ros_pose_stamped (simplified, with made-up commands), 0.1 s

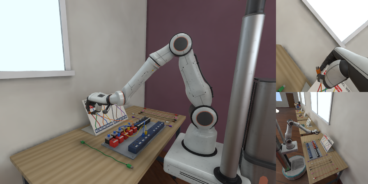R 734 146 231, 62 -12 -77, 77 24 59, 3, tips 21 49 175, 23 82 177, 9 64 89, -14 61 80, -32 59 72. Base. Camera 6 700 533, 52 -83 -19, -85 -53 2
pose: {position: {x: 0.7338, y: 0.1457, z: 0.2310}, orientation: {x: 0.595, y: 0.729, z: 0.158, w: 0.298}}
gripper: {position: 0.0031}
thumb: {thumb_x: 0.0209, thumb_y: 0.0486, thumb_z: 0.1752}
index: {index_x: 0.0231, index_y: 0.0824, index_z: 0.1769}
middle: {middle_x: 0.0089, middle_y: 0.0636, middle_z: 0.0893}
ring: {ring_x: -0.0142, ring_y: 0.0609, ring_z: 0.0798}
little: {little_x: -0.0317, little_y: 0.0595, little_z: 0.0723}
base: {forward: 0.0000, left: 0.0000, turn_left: 0.000}

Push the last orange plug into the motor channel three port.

pose: {position: {x: 0.7352, y: 0.1467, z: 0.2353}, orientation: {x: 0.531, y: 0.759, z: 0.201, w: 0.320}}
gripper: {position: 0.0024}
thumb: {thumb_x: 0.0210, thumb_y: 0.0490, thumb_z: 0.1751}
index: {index_x: 0.0231, index_y: 0.0819, index_z: 0.1767}
middle: {middle_x: 0.0088, middle_y: 0.0636, middle_z: 0.0892}
ring: {ring_x: -0.0144, ring_y: 0.0610, ring_z: 0.0798}
little: {little_x: -0.0312, little_y: 0.0594, little_z: 0.0723}
